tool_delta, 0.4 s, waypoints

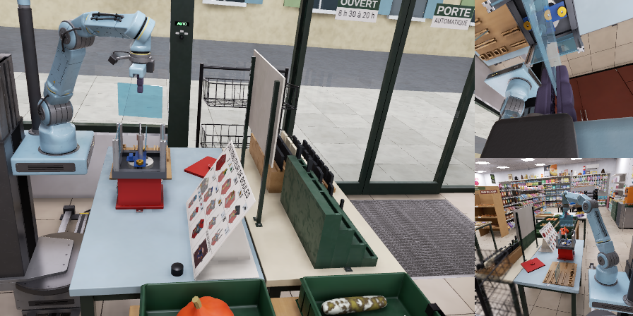R -284 389 1330, 0 100 1, 4 1 -100, 3. Base. Camera 1625, 4 42 91, 100 -9 0

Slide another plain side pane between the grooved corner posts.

R501542547500500486497 B500500500
